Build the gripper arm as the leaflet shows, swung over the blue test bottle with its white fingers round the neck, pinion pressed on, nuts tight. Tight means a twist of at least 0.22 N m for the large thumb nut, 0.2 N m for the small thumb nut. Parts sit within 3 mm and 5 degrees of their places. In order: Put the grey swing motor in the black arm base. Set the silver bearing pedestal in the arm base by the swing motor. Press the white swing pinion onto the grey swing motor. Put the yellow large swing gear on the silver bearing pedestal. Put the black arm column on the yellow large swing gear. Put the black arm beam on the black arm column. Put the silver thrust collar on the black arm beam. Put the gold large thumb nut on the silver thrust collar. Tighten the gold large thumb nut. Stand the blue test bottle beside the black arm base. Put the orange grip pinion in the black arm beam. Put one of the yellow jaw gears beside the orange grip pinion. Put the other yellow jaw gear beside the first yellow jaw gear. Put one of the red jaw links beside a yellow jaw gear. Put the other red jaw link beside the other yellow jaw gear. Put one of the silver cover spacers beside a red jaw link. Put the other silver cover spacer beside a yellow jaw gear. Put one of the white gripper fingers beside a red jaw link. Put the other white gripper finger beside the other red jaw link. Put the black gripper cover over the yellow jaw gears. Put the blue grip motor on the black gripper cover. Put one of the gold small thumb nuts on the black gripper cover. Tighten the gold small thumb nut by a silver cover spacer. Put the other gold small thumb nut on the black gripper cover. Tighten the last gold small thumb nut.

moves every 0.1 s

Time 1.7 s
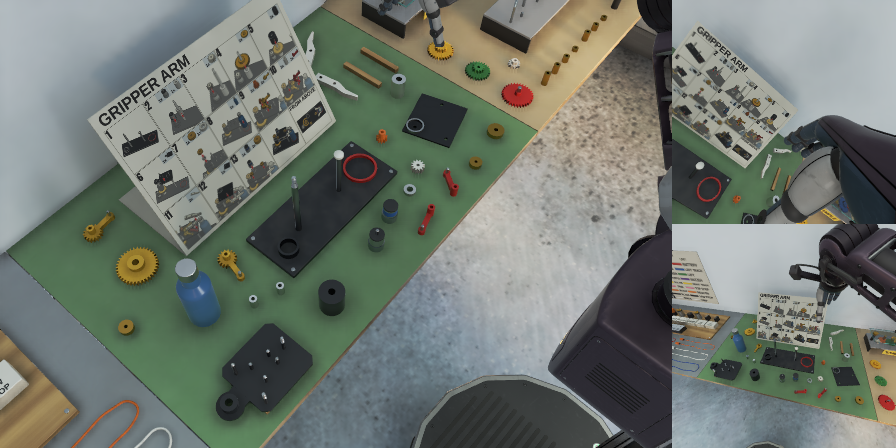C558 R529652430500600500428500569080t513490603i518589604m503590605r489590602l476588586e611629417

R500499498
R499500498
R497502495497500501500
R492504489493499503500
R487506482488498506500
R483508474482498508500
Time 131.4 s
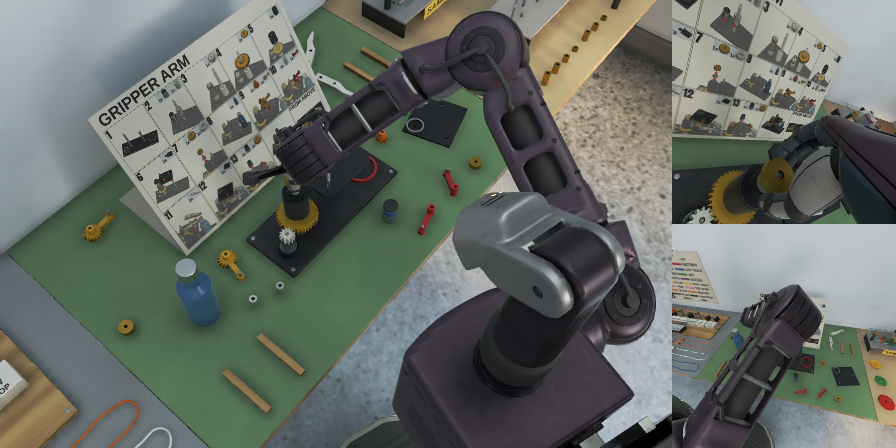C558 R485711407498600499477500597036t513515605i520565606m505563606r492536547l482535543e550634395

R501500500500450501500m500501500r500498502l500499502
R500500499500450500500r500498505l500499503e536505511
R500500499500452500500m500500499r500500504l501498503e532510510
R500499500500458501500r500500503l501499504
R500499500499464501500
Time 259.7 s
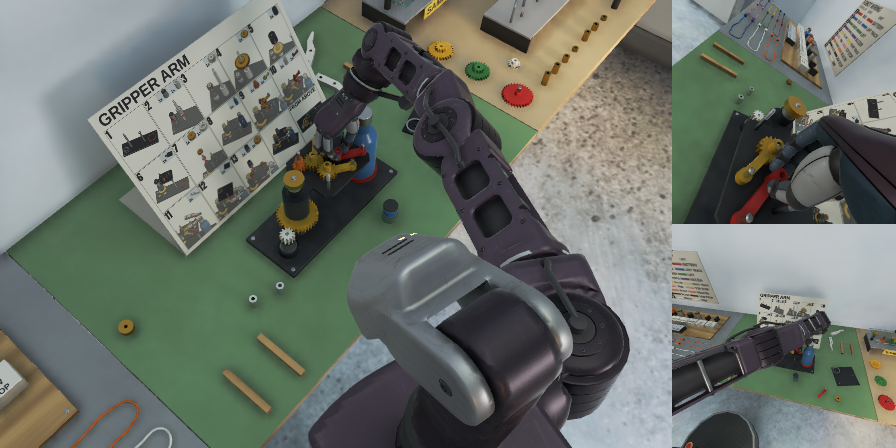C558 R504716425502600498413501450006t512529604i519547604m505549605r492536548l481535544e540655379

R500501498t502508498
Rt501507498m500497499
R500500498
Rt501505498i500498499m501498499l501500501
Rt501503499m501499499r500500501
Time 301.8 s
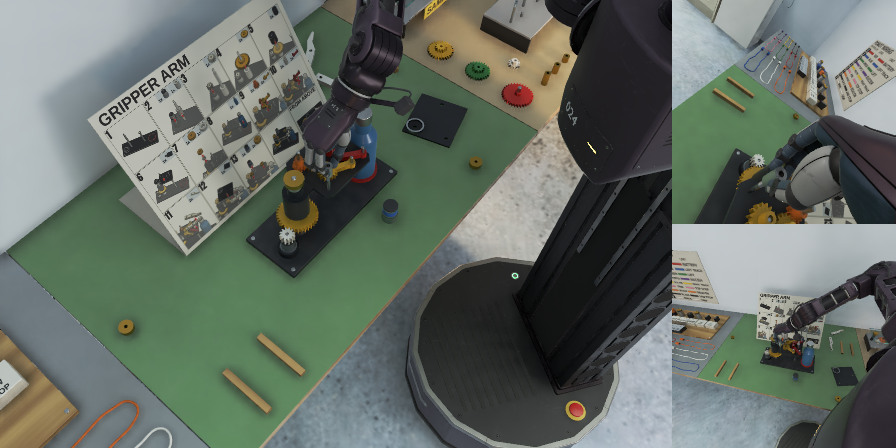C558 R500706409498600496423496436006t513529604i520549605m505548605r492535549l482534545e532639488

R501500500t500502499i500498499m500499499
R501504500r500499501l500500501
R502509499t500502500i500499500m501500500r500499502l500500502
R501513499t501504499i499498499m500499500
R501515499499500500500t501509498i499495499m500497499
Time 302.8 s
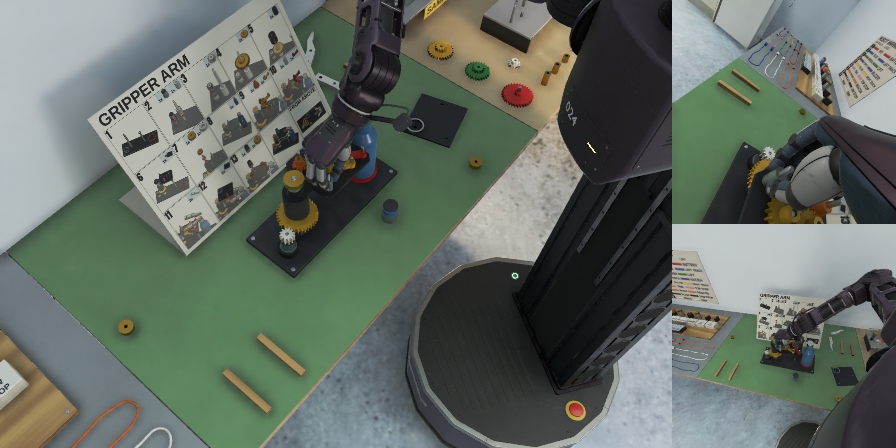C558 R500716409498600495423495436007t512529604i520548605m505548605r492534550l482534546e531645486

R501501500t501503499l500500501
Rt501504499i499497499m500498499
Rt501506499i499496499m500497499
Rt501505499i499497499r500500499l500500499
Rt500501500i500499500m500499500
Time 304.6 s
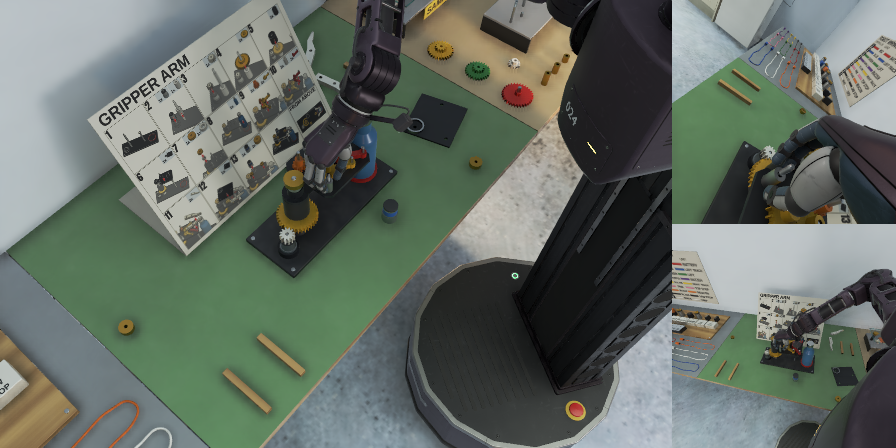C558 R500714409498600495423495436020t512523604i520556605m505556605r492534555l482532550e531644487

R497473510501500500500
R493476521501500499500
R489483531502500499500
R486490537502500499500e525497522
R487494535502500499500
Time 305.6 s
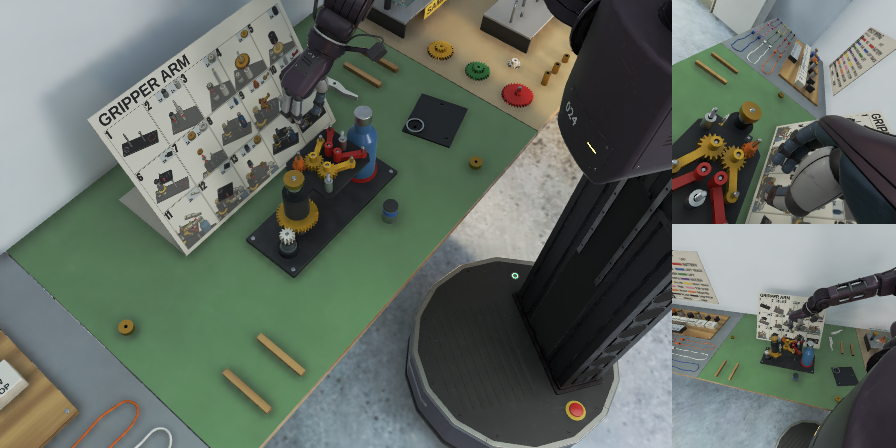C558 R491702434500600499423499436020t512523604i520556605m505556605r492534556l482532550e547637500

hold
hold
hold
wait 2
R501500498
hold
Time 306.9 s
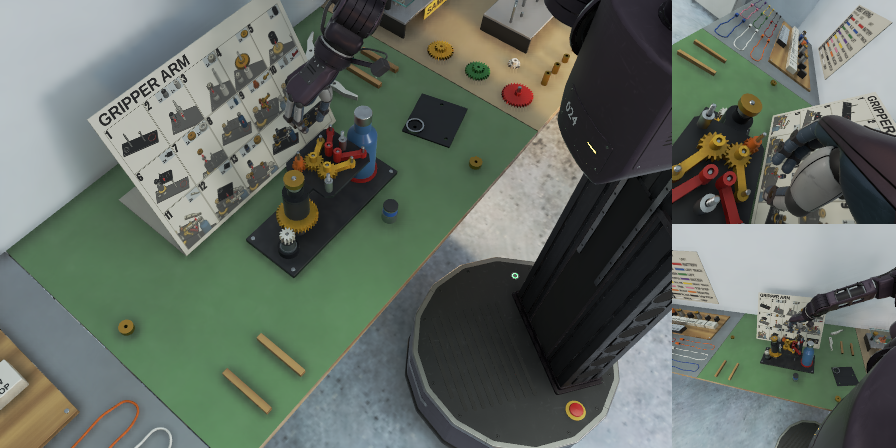C558 R493707433500600501413500451020t512523604i520556605m505556605r492534556l482532550e545639499

R506515495499524500500
R505515496500522500500
R504516497500515500500
R503515498500509500500
R501509500500505500500
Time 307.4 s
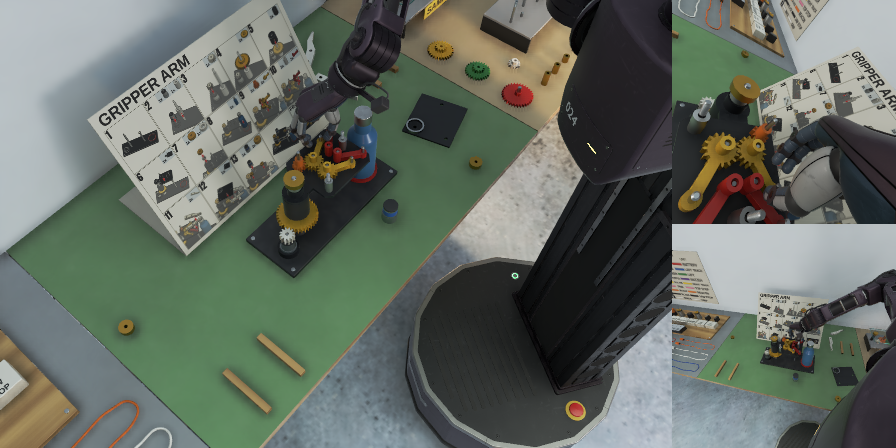C558 R495716431500600500402500482020t512523604i520556605m505556605r492534556l482532550e539644494

R499503500
R498500500
R497500500
R497500500t501500500
R497500500
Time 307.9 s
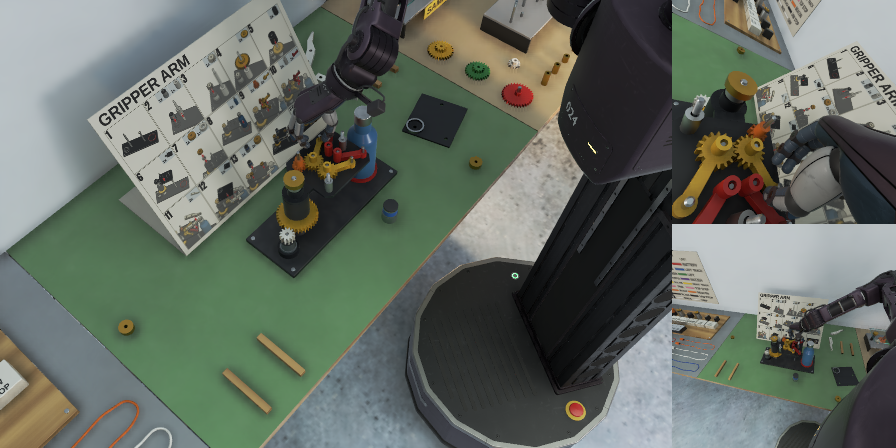C558 R494716432500600500401500484020t512522604i520556605m505556605r492534556l482532550e539644494

R498500500
R498500500
R498500500
R498499500
hold
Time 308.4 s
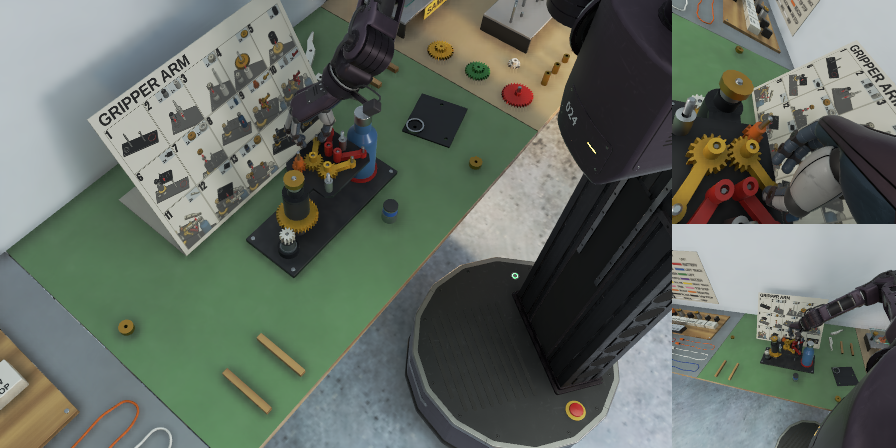C558 R492717432500600500401500484021t513522604i520556605m505556605r492534556l482532550e539644494

hold
hold
hold
Re504508502
Re507515504
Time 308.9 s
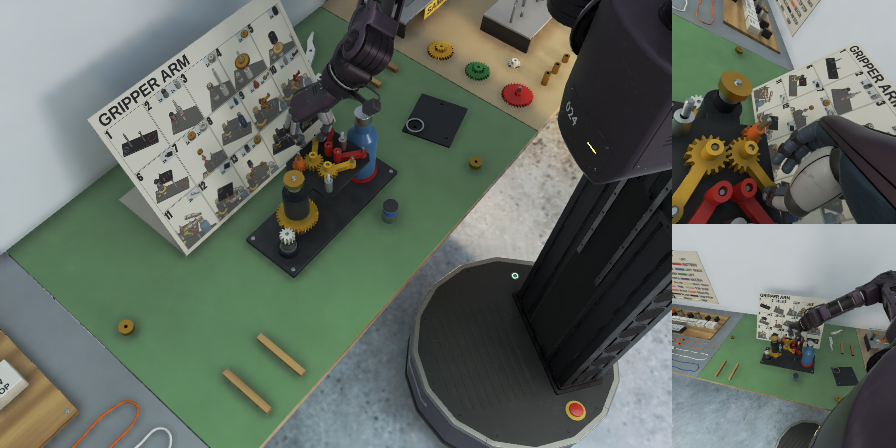C558 R492716432500600500401500483021t513522604i520556605m505556605r492534556l482532550e539646494

Re508517504
Re508517503
Re508516503
Re509516504
Re508516502
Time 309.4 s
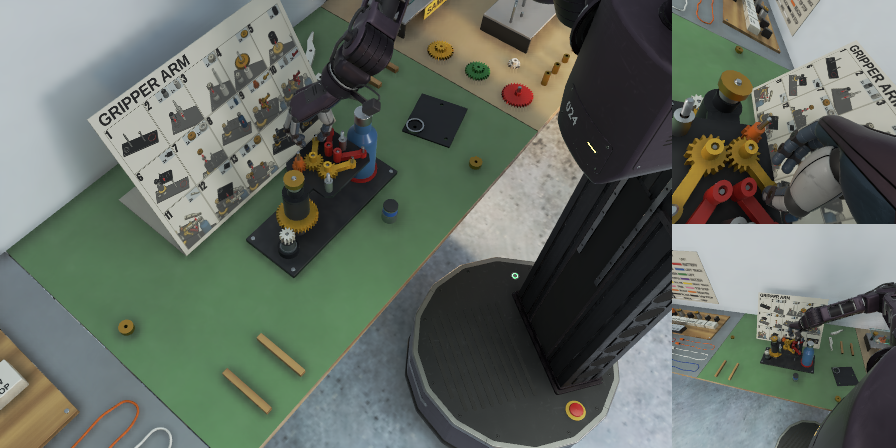C558 R492716432500600500401500484021t513522604i520556605m505556605r492534556l482532550e543654496

Re508517501
Re508517501
Re508517500
Rt500497500i500504500m500504500e508516500
R501500499
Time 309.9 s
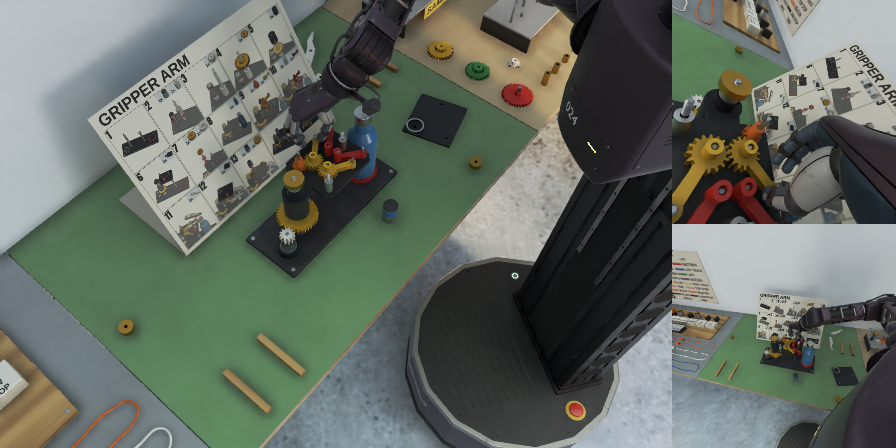C558 R492716433500600500401500484022t513522604i520557605m505557605r492534556l482532550e547663496

R503499498
R503489498
R502477500
R502472511500497501500
R503473525500493501500
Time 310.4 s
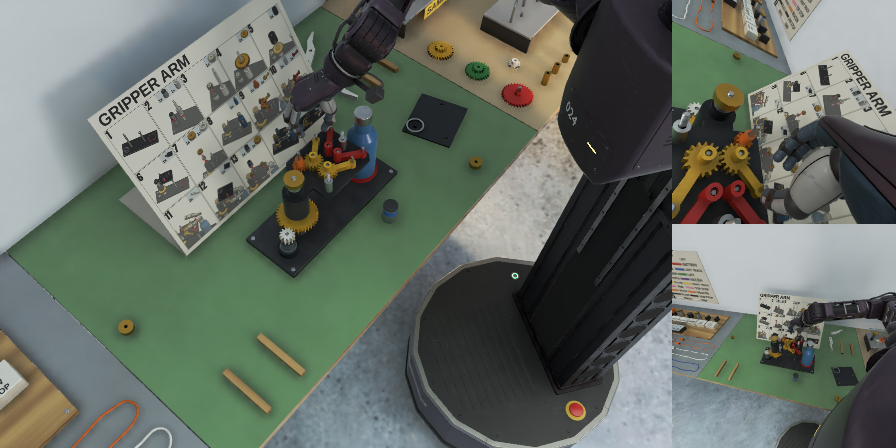C558 R493709434499600500402499482027t513519604i520560605m505560605r492534556l482532550e549660499

R505482539500490501500
R507491548500487501500
R508497551499484501500
R508499551499483502500
R506499546499484502500
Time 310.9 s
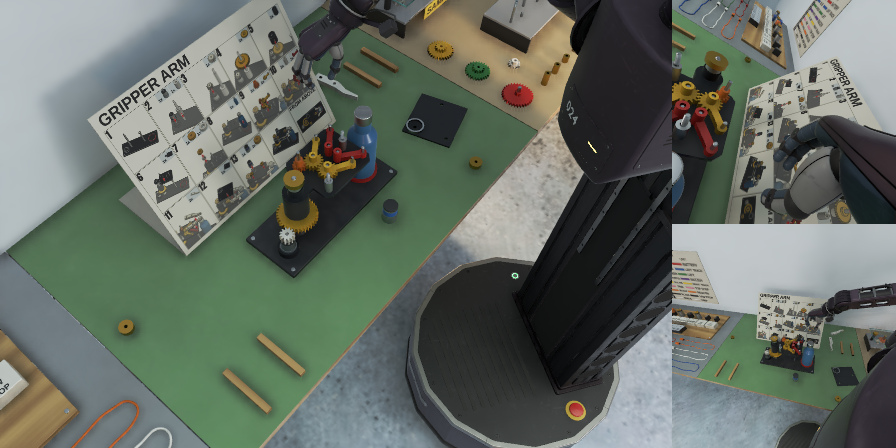C558 R497704459498600499409497458027t513519604i520560605m505560605r492534556l482532550e567638510

R504499540499485502500
R503500536499487502500
R503500537500487501500
R504499537499486501500
R505501538498485502500
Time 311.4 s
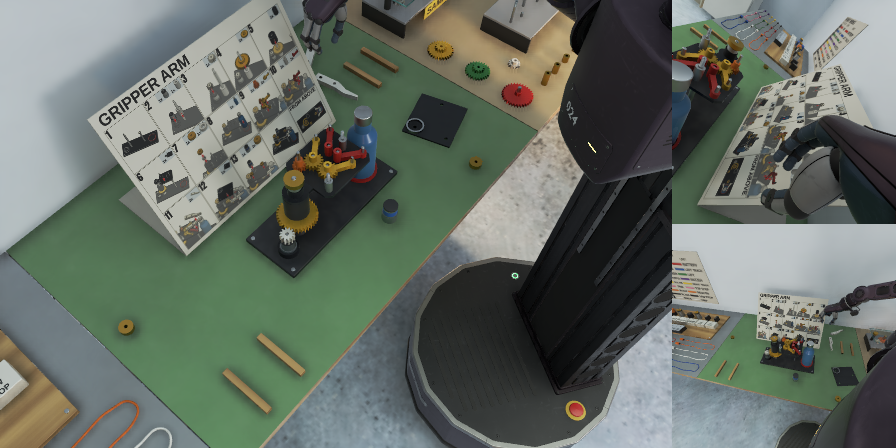C558 R499704480496600496423494437027t513519604i520560605m505560605r492534556l482532550e575631511

R506507542498484502500
R506516542499483501500
R504530532499484501500
R502541520499486501500
R500535508500492501500
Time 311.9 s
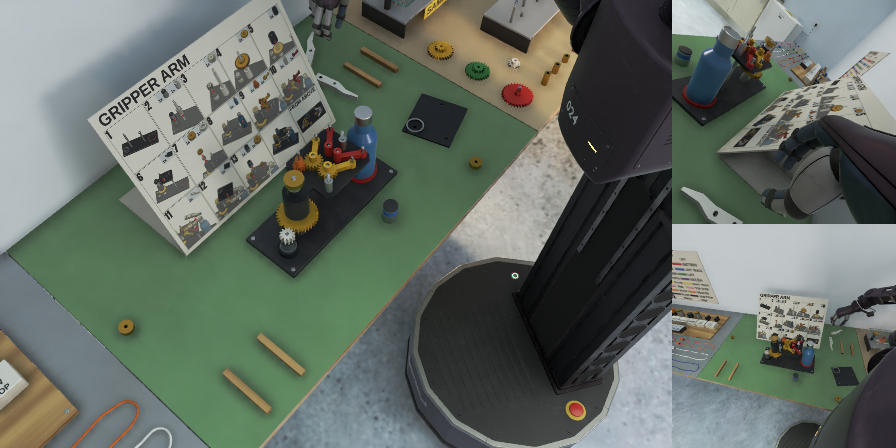C558 R501716499495599491444489418027t513519604i520560605m505560605r492534556l482532550e569640510

R500525502501496501500
R501519499
R501518498501499500500
R500518499500499500500
R500524499500499500500
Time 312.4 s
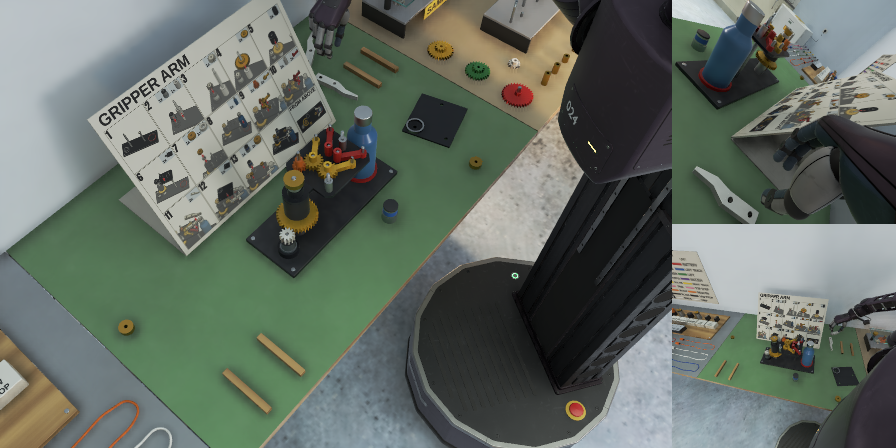C558 R501728500494599491447489416027t513519604i520560605m505560605r492534556l482532550e563647508

R500531499
R502531499
R501524499
R500514499e499517495
R500505499
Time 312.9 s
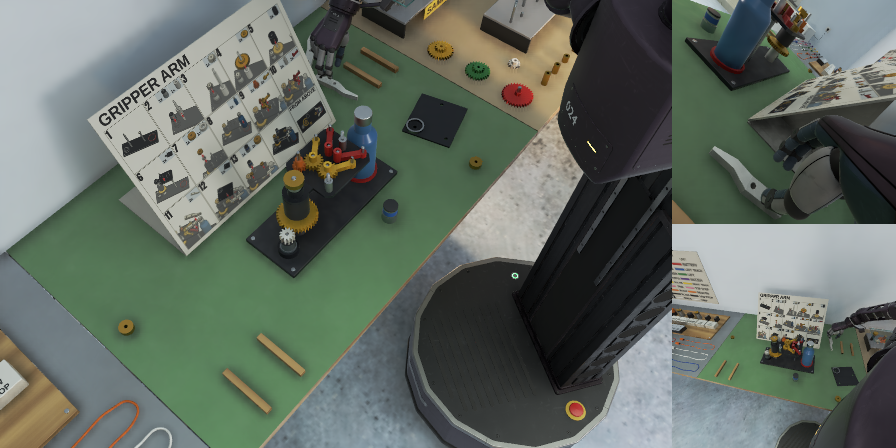C558 R501741500494599491448489416027t513519604i520560605m505560605r492534556l482532550e560658505

hold
R500499499
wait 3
R500499499
hold
hold
R500507498
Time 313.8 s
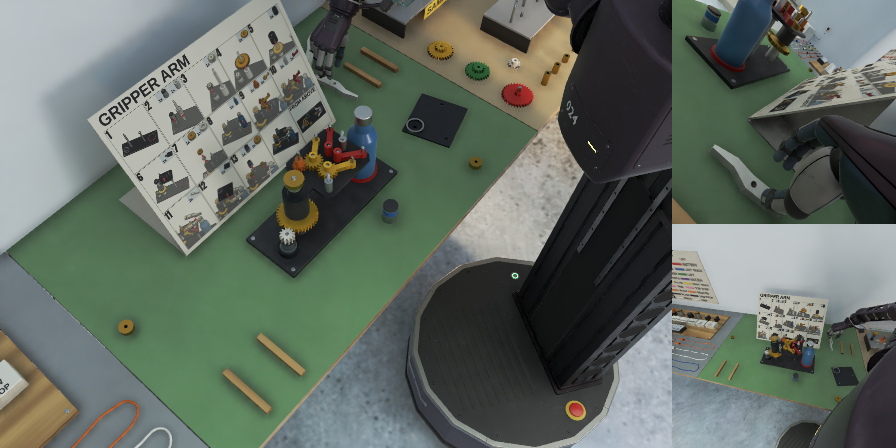C558 R501742500494599491448489416027t513519604i520560605m505560605r492534556l482532550e561659505

R500515498
R500518498500499500500e497523491
R501517499e498523491
R502514499e499518492
R501509499
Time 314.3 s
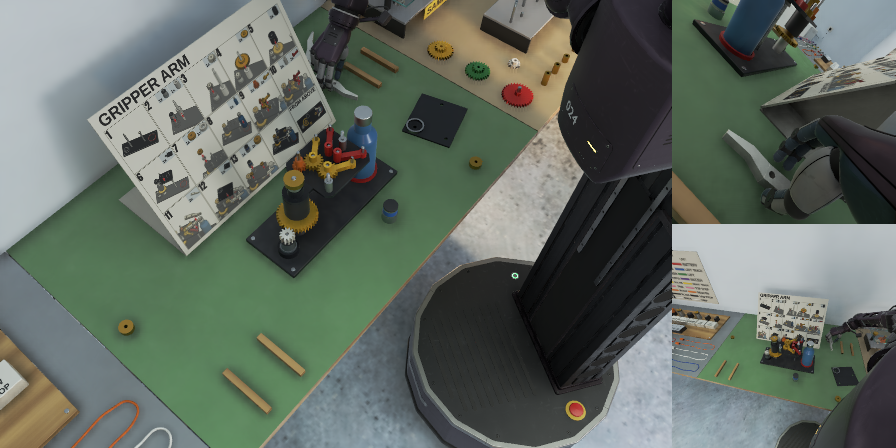C558 R501750500494599490448489415027t513519604i520560605m505560605r492534556l482532550e559668501

R500505499
hold
hold
Rt499505500i500495500m500495500
hold
Rt499505500i500495500m500495500
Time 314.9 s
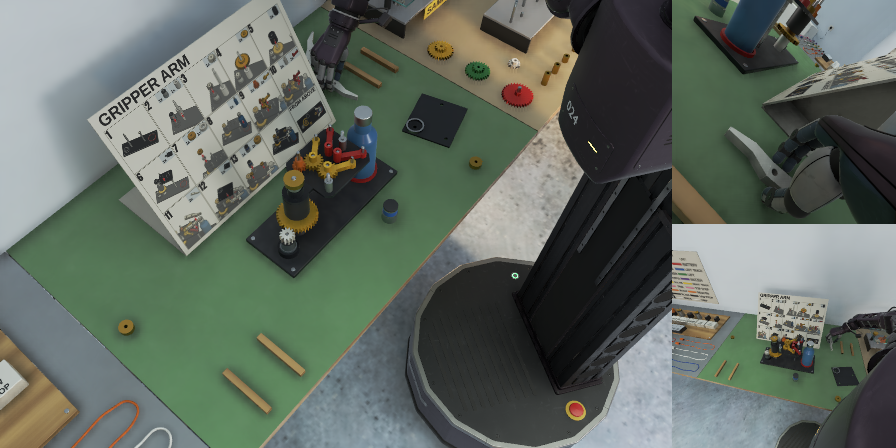C558 R501751500494599491448489415022t513522605i520556605m505556605r492534556l482532550e559670500

Rt500505500i500494500m500495500
Rt500504500i500495500m500495500
Rt500504500i500494500m500495500
Rt500502499i499498499m500499499
Rt501508498i499496499m500498499r500500499l501500499
Rt501514496i499494498m500495498r500500497l501500498
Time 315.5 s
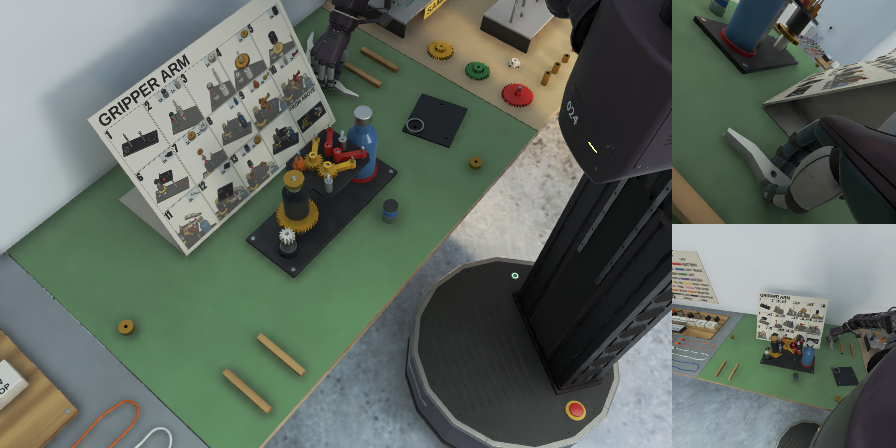C558 R501751500494599491448489415015t513524605i520552606m505552605r492534555l482532550e559670500

Rt501517495i499493497m500494497
Ri499492497l501500498
R501498498i498492497m499493497r500500498l501500498
R501488498t502516495r500500498
R500475499r500500498l500500498e511482512
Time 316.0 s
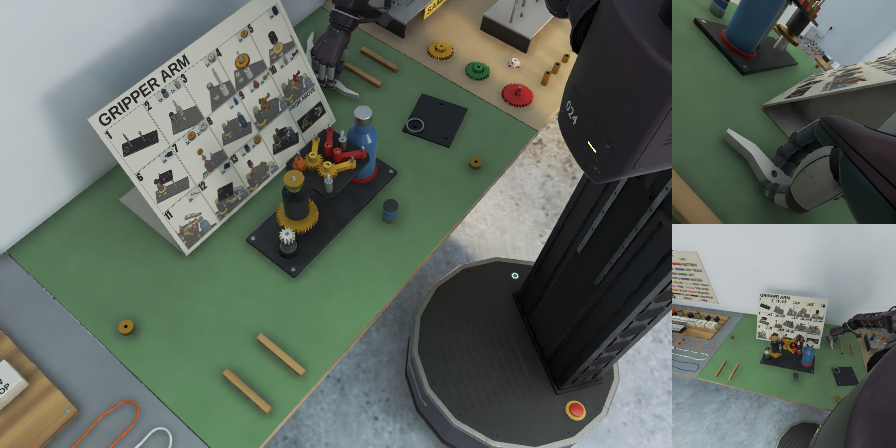C558 R501749500494599491448489415013t512525604i520551605m505552605r492533552l483532547e560668501

R501463499e514475515
R501455499r500500498l500500498e512467515
R500451499500499500500e508459512
R500451498500497500500
R500452494499491500500r499501498l500501499
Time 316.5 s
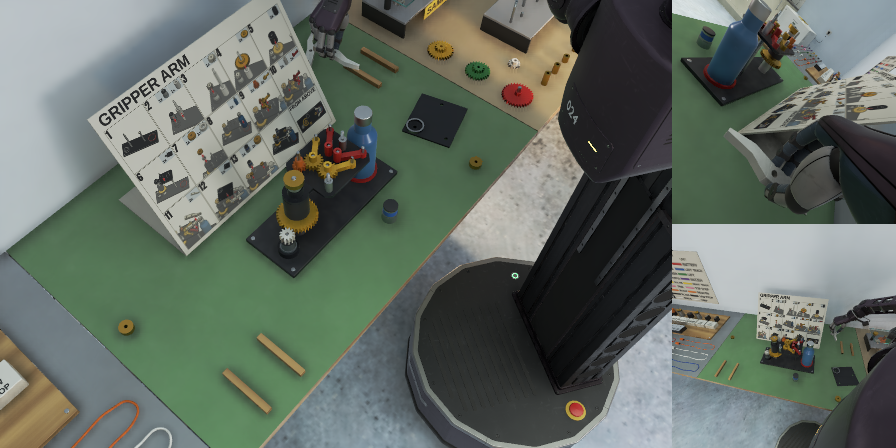C558 R501726500494599492450490414013t512525604i520551605m505551605r492533549l483533545e565648508

R500457487499484499500
R499465475499478499500
R499474463500474500500
R500486457500473500500r500501499l500501499
R500494457500473500500e487533492
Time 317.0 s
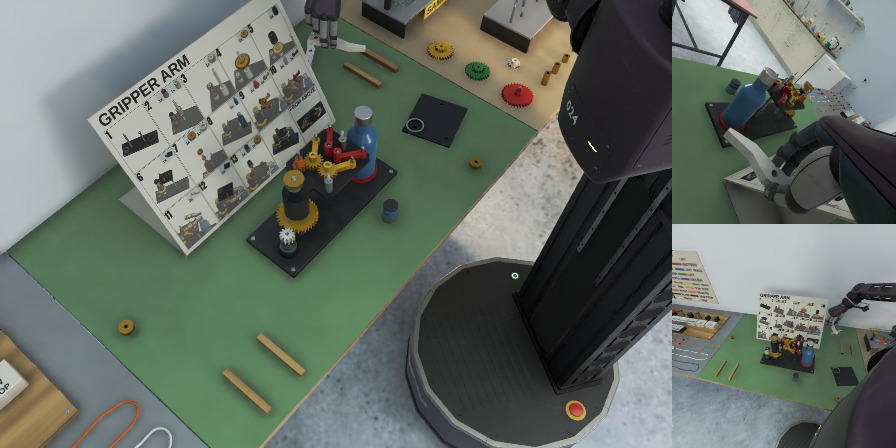C558 R501710485498599490487490401013t512525604i520551605m505551605r492534548l482534544e563647508

R499499463499477499500e483530489
R499500469499481499500e483514490
R499500472500483500500e481500491
R499499473500483500500e480492491
R500499472499483500500e476491489
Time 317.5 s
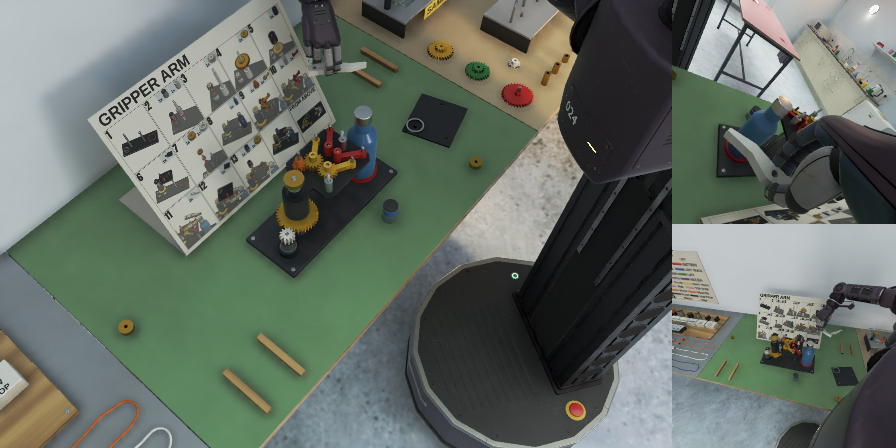C558 R500710469503599490524489403013t512525604i520551605m505551605r492535547l482535543e553652503

R500499471499482500500e477488488
R500499466500480500500e473487484
R499499458500477500500e465486477
R499499455500478500500e466488474
R499499460501482500500e471492475
